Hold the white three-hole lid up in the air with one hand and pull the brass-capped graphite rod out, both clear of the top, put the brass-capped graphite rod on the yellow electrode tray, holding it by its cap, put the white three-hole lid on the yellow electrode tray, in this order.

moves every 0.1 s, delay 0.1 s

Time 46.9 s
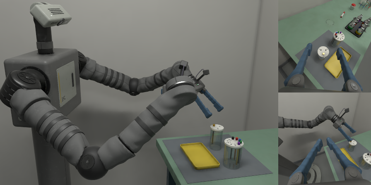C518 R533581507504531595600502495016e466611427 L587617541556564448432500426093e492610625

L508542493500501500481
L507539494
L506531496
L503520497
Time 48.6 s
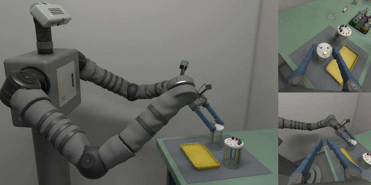C518 R535582507504532595600502495016e466610427 L590632538556564447432500427058e490617621

R553508523482496497500 L500440500e516471499
R561512529479496496500 L498431499500502500500e518466499
R562516533479496496500 L495431498500505499500
R553520536481497496500 L488447496499512499500
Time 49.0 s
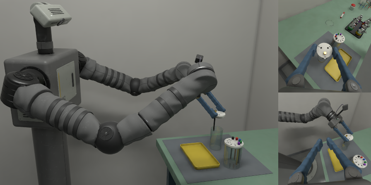C518 R551584515500549587600499501016e478594435 L590614538556564447431500428058e494609621

R542523537485498496500 L482466494497518498500
R527522533490499497500 L478485493496523497500
R516519527494500498500 L476495493496525497500
R507513516 L475501492496526497500
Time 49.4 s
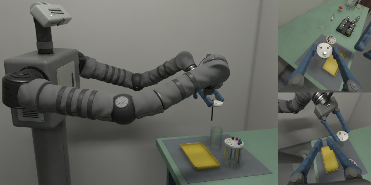C518 R563591526499561579600496505016e487578452 L584603536546562436419500442058e497602623

R503507508 L475503492496526497500
R501503503 L475504493496526497500
L475504493496526497500
L475504494496526497500
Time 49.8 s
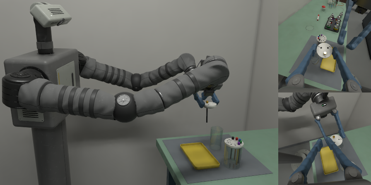C518 R564593529500563578600495504016e488578456 L576604534528557423406502467058e496603625

L475504494496525497500
L477504494496524497500
L479503494497521497500
L483502495498517498500
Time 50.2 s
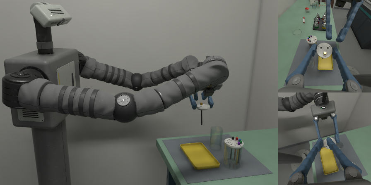C518 R564593530500563578600495504016e488578456 L569606532508553416400504493058e496603625

L487502497498513498500
L492502498499508499500e502500494
hold
hold
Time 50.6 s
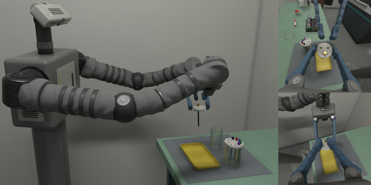C518 R564594530500563578600495504016e488578456 L565606530497552415400506507058e497601623

hold
hold
R500508507
R500516514
R501522520
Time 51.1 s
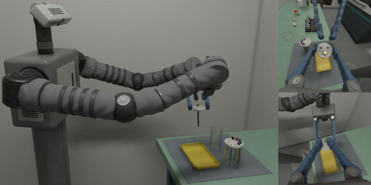C518 R564594530500563578600495504016e488578456 L565606530497552415401507508058e497602622

R501523521
R501520518
R501517514
R500510509
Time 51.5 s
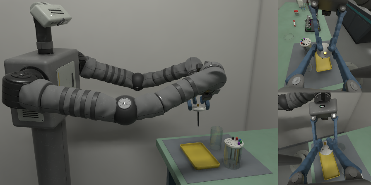C518 R564601536500563578600495504016e488582459 L565606530497552415401507508058e497602622

R500505505
hold
R500501500500501500484
hold
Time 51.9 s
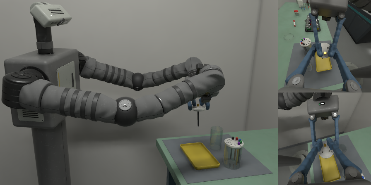C518 R564603538500563578600495504016e488584461 L565606530497552415401507508058e497602622

R500500500
hold
hold
hold
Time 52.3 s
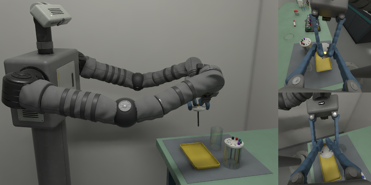C518 R564603538501563578600495503008e488584460 L565606530497552415401507508058e497602622

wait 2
R500491501
R499481503 L500500500
R499470505
R498463506e504480507
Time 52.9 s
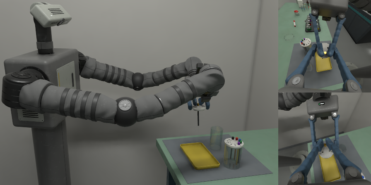C518 R564602538501563578600495503008e488583461 L565606530497552415401507508058e497601622

R498459506
R498457507
R497457507
R497458508
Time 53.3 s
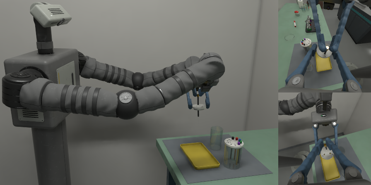C518 R564591540501563578600495503008e489577462 L565605531497551414401507507058e497601622

R498468505
R499475504
R499485502
hold
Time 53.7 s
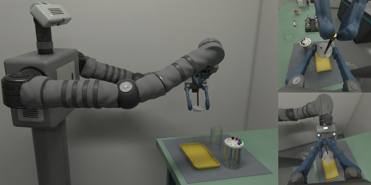C518 R563579542501563578600495503008e490569465 L565606530497552415401507508058e497602622

R500498500
hold
hold
hold
R499495493497498499500
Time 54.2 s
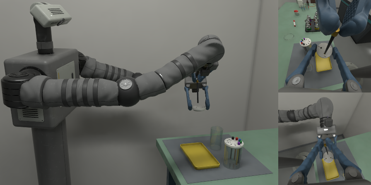C518 R563577542501563578600495503008e490568465 L565606530497552415401507508058e497602622

R497492487493497498500 L500501501
R493495484488494496500 L502506506500497501500
R489505486484492496500 L505514512501493501500
R485518493482489495500 L509525521502487502500
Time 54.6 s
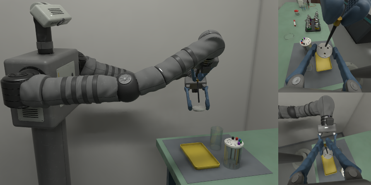C518 R562576539500568573599493507008e490564465 L565607531498552415400506506058e497602622

R482528500480488495500 L512534529503483502500
R481536504479487495500 L514540534503480503500
R482540505479488495500 L516543537503478503500
R486543502479488495500e501505509 L516545538504477503500
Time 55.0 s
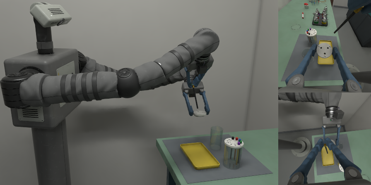C518 R556584538496582557597489522008e489560465 L569618540512555417401503488058e492608629

R490545498479489494500 L516544538504477503500
R494547494479489494500 L514541536504479503500e476521517
R498548491479490493500 L513536532503482502500
R501549487479491493500 L510528525502486502500
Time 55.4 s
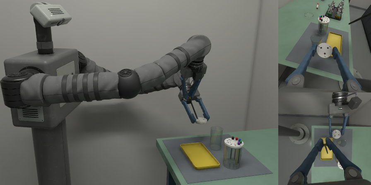C518 R553599538497593536593489536008e490562468 L573631552529559424406501465058e483615636

R504550485478491492500 L507520518502490501500
R505550484478491492500 L504512511
R507551483478491492500 L502506506501497500500
R509551481478492492500
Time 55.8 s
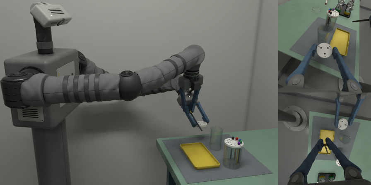C518 R555615533503599514587491548008e490564471 L575638558536560429411500455058e479619639

R510552479479492491500e501518510
R512551478479492491500e500521510
R512551478479492491500e500521510
R512547480481493492500e500514512
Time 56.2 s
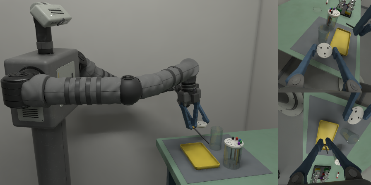C518 R558631527512599491582495557008e490569474 L575638558537561429411501454058e478619639

R511541482483494492500e500511511
R509533485487496494500
R507525488490497495500
R505515492494498497500
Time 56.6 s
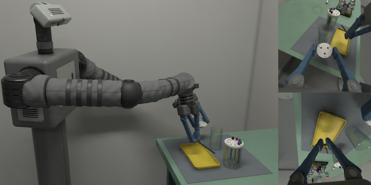C518 R561644521521594475578499562008e490574477 L575638558537561429411501454058e478619639

hold
R501503499
hold
hold
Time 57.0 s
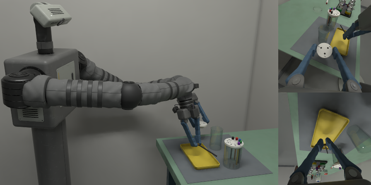C518 R562647520524593472577500564008e490575478 L575638558537561429411501454058e478619639

hold
R499508501
R499515501
R499522501e499507505
R500523501
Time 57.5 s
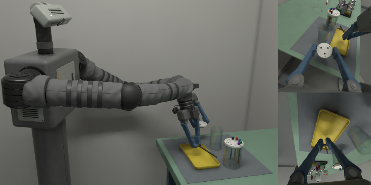C518 R562649520523593472577500563008e490576479 L575638558537561429411500454058e478619639

R499520501
R499517500500500500511
R500511500
hold
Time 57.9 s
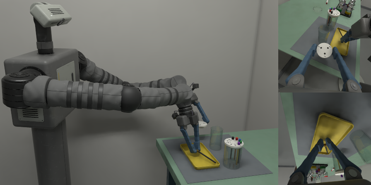C518 R562655520523593472577500564008e489579480 L575638558537561429411501454058e478619639

hold
hold
hold
R500489500
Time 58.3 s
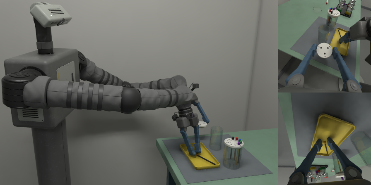C518 R562657520523593471577500563019e489580481 L575638558537561429411500454058e478619639

R500477498500500499510 L499500498500499500500
R503461490501500497500 L495502489500497501500
R505452479502500494529 L488504477501494501500
R510449464503500490500 L480508461502490501500
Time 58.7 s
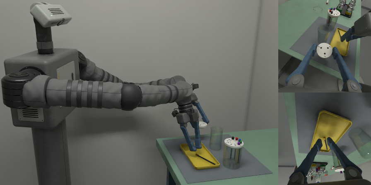C518 R563649519525593472577498564019e490576478 L575639557538561430412500453058e478619639

R512451453504500487540 L473511449503487501500e494522481
R514454446504500485539 L470516444502486502500
R514457444504500484527e485484430 L472521446501486502500
R514460447504500485500e483486438 L479527461501490501500
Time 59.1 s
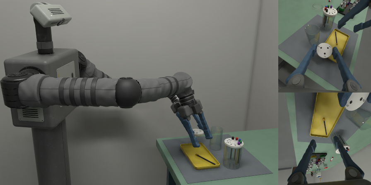C518 R567634505538589476576485563072e489567460 L567642541545563437419500442058e477625634

R512464453504500486506e482483448 L487531476
R510472462503500489500e484484461 L494532489500497500500
R507480472502500492500 L498528496500498500510
R504488483 L499520498
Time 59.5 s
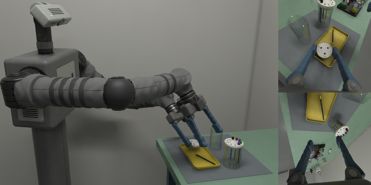C518 R571623490551584480572471562087e484562441 L563652533549564441423500436058e474632628

L500510499500500500500
hold
hold
hold
